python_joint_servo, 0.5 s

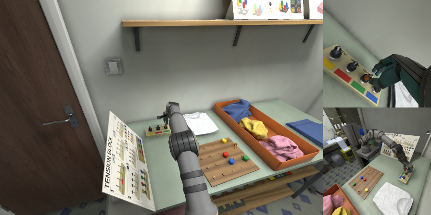R joints 1 55 -17 54 23 36 -15, 697 -84 888, 0 0 -100, 99 -10 0, 16, tips 12 24 105, 20 52 105, 5 53 106. Torso joints 491. Base. Camera 26 135 1482, 80 -22 -56, -27 -96 0
arm.servo_j([0.017, 0.956, -0.291, 0.946, 0.410, 0.632, -0.260])
arm.gripper.move(0.016)
arm.move_thumb(0.012, 0.024, 0.105)
arm.move_index(0.020, 0.052, 0.105)
arm.move_middle(0.005, 0.053, 0.106)
torso.move(0.491)
base.move(0.000, 0.000, 0.000)

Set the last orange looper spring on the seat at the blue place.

arm.servo_j([0.173, 0.722, -0.294, 1.215, 0.492, 0.629, -0.465])
arm.gripper.move(0.026)
arm.move_thumb(0.012, 0.020, 0.105)
arm.move_index(0.020, 0.059, 0.105)
arm.move_middle(0.005, 0.059, 0.105)
